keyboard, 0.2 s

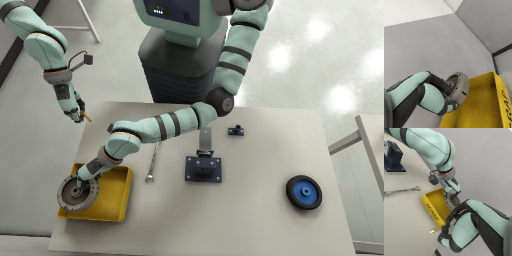R -328 534 300, 0 100 0, 13 0 -99, 3, tips 15 27 90, 16 48 92, 6 38 53. L -292 604 118, -27 94 -21, 75 34 57, 11, tips 12 -27 104, 18 -50 105, 3 -51 106. Base. Camera 720, 1 90 43, 100 -1 0

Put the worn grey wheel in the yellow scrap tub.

R> x3 L> f9 x10
